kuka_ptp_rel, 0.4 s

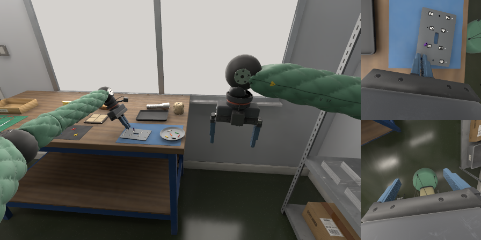R joints 95 36 -81 118 -81 99 -98, 639 -49 230, 0 0 -100, 0 -100 0, 110. L joints 76 43 -71 49 107 -90 -90, 982 485 27, -4 -51 -86, -100 7 0, 4. Torso joints 616. Camera 154 20 551, 87 17 -47, 19 -98 0

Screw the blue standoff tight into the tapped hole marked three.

R: PTP_REL {A1 0.06, A2 -0.12, A3 -0.01, A4 0.05, A5 0.01, A6 0.03, A7 0.27}
L: PTP_REL {A1 0.32, A2 -0.89, A3 -0.03, A4 -1.59, A5 -0.33, A6 -2.13, A7 -3.26}
L: GRIP(0.2)
